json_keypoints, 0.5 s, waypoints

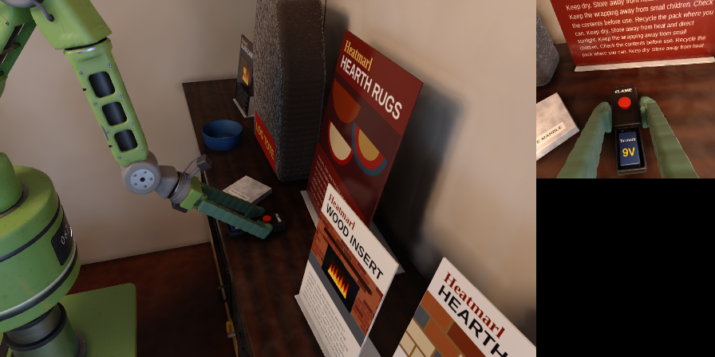R 684 -138 1068, 79 2 -62, 3 -100 0, 47. Camera 503 -852 1703, 23 79 -57, 96 -27 1
{"arm": {"points": [589.7, -140.7, 1141.9, 683.1, -104.6, 1067.8, 685.0, -171.1, 1067.8]}}

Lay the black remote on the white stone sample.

{"arm": {"points": [584.4, -95.2, 1201.8, 675.0, -56.3, 1127.7, 681.6, -112.4, 1127.9]}}
